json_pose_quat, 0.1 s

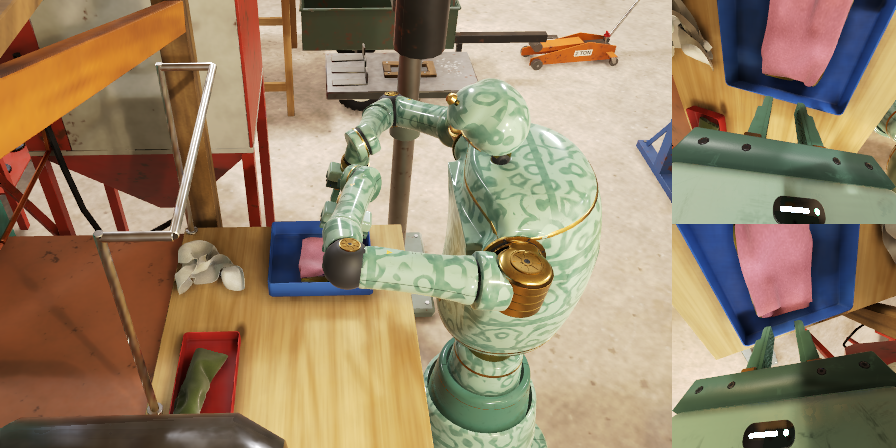R 385 -224 138, 25 0 -97, 97 0 25, 30. L 400 -73 138, 28 -2 -96, -96 5 -28, 32. Base. Camera 403 1072 1235, -1 -75 -66, -100 1 0
{"right": {"position": [0.385, -0.224, 0.138], "rotation": [0.090, 0.701, 0.702, 0.092], "gripper": 0.030}, "left": {"position": [0.400, -0.073, 0.138], "rotation": [0.096, -0.680, 0.719, -0.107], "gripper": 0.032}, "base": [0.000, 0.000, 0.000]}

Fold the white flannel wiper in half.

{"right": {"position": [0.385, -0.223, 0.138], "rotation": [0.090, 0.701, 0.702, 0.091]}, "left": {"position": [0.428, -0.052, 0.137], "rotation": [0.107, -0.637, 0.750, -0.140], "gripper": 0.033}}
